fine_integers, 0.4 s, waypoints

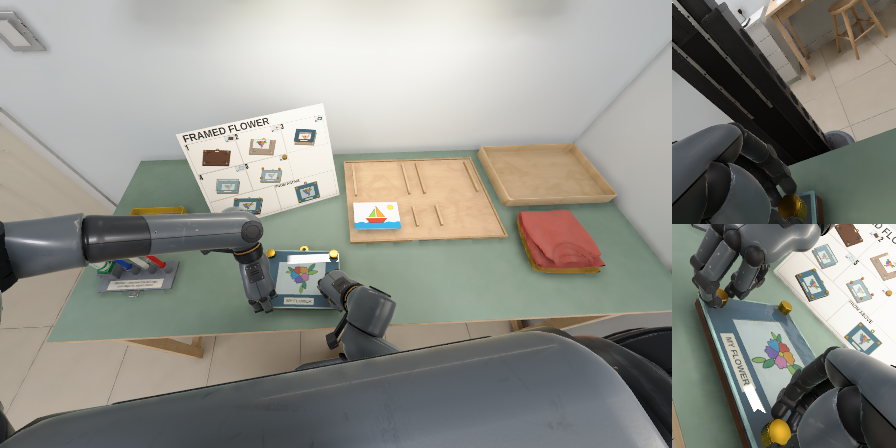R 316 -33 806, 1 0 -100, 89 45 1, 20, tips 16 27 123, 25 65 124, 6 62 124, -14 43 56. L 347 149 808, -1 1 -100, 97 25 -1, 20, tips 17 -28 123, 25 -65 124, 6 -64 124, -14 -42 57. Base. Head -9 57. Camera 119 -11 1470, 54 -8 -84, -16 -99 0
31594,-3279,80576,16484,26682,85,2003,1580,2672,12345,2511,6458,12445,560,6192,12363,-1361,4334,5606,34670,14856,80802,-19180,-24737,-17,1971,1685,-2834,12326,2517,-6500,12392,560,-6411,12363,-1352,-4243,5664,0,0,0,-1561,9960

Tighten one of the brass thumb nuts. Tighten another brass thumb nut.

31293,-2649,80870,5283,30886,116,3014,1620,2339,12278,2515,6996,12444,560,6811,12361,-1360,4224,6116,34915,14631,81111,-8460,-30171,-77,3013,1685,-2374,12313,2571,-7045,12389,560,-6837,12363,-1352,-4143,6164,-3,0,4,-1555,9960
